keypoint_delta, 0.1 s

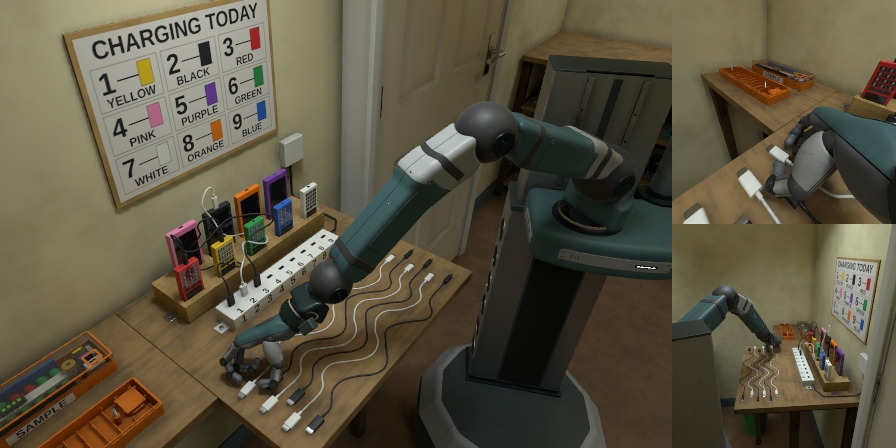R -150 744 537, -14 82 -55, -97 0 26, 17, tips 17 25 106, 17 69 108, 6 43 74. Base. Camera 749, 0 59 81, 100 0 0

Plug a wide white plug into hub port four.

R499507496496500501504500499t500500501i500500500m500500500 B500500500
